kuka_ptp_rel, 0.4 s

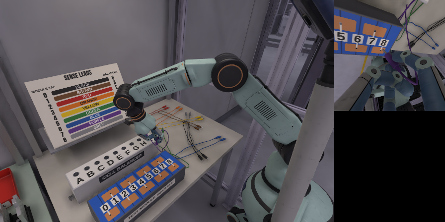R joints -40 37 72 -13 89 142, 403 287 209, -21 -38 -90, -10 -91 40, 21, tips 0 28 100, 14 6 146, -11 7 143. Torso joints 279. Base. Camera -48 664 742, 60 -59 -54, -68 -73 3

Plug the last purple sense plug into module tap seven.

PTP_REL {A1 -4.11, A2 10.67, A3 -4.09, A4 -6.34, A5 3.11, A6 8.20}
GRIP(6.5)
